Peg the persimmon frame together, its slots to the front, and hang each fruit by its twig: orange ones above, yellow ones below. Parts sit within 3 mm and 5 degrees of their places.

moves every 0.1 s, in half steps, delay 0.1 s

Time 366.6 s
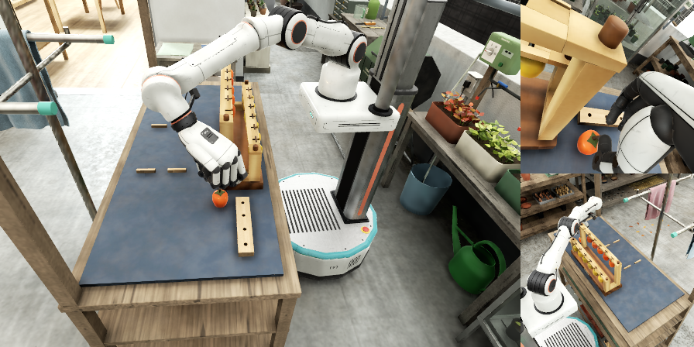C540 R480645407500600500593500462007t524546654i525588656m509561605r486557593l470556584e524562482

R501528502500496500500t500502499i500498499m500501499r500500499l500500499
R501518502t500500501i500499500m500500502r500500501l501500501
R501504502498498501500t500501499m500500501
Rt500503499i500496499m500500497r500501497l501501498
Rt500499500i500500501m500500501r500500501l500500501
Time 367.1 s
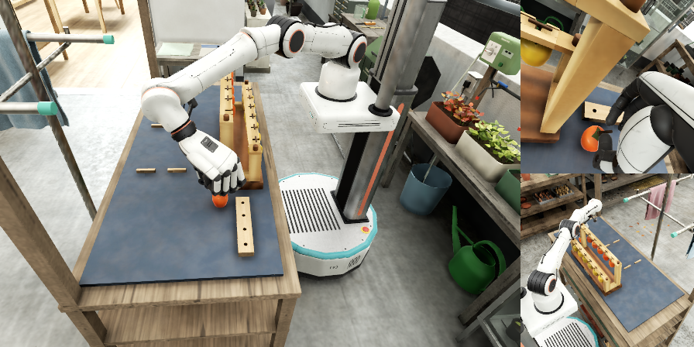C540 R480649407500600500594500465004t525548654i525586656m509562604r486557593l470556584e523566481

Rt500501501i500498501r500500501l500500501
Rt500503501i500496501
hold
Rt500504500i501494500
Rt500504500i501494500
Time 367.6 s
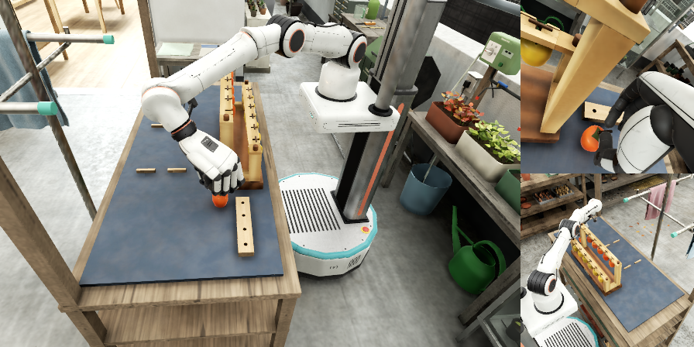C540 R480649407500600500594500465000t525551655i526581657m509561606r486557594l470556585e524566481

Ri501494500
Rt500504500i501495500
Rt500499499i500499499
Rt500501499i500498498m500501499r500500499l500500499
Rt500503498i500497497m500500496r500501496l500500497
